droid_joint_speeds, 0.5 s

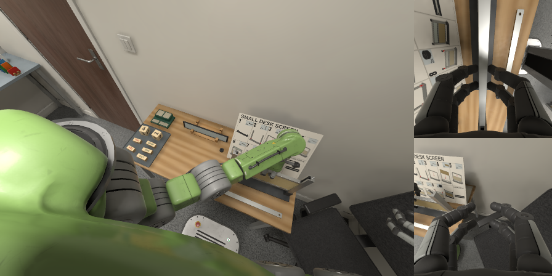R joints 72 -25 81 53 95 -125 61, 387 -520 1102, 74 20 -64, 26 -97 -1, 25, tips 19 -21 146, 18 21 146, -18 20 147, -18 -21 146. L joints -40 8 56 31 40 -117 80, 457 -128 943, -2 0 -100, -100 -1 2, 13, tips 18 15 146, 18 -15 145, -18 -15 146, -18 15 145. Torso joints 827. Base. Camera 95 25 1659, 49 21 -85, 40 -92 0

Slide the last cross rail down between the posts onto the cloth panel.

[0.00, -0.02, 0.03, -0.02, -0.01, 0.01, -0.01, 0.80, 0.000, 0.000, 0.000, 0.000, 0.000, 0.000, 0.000, 0.000, 0.000, 0.000, 0.000, 0.000, 0.08, -0.07, 0.13, 0.12, 0.16, -0.19, 0.03, 0.76, 0.000, 0.018, 0.001, 0.000, -0.018, 0.001, 0.000, -0.019, 0.001, 0.000, 0.018, 0.001, 0.001, 0.000, 0.000, 0.000]
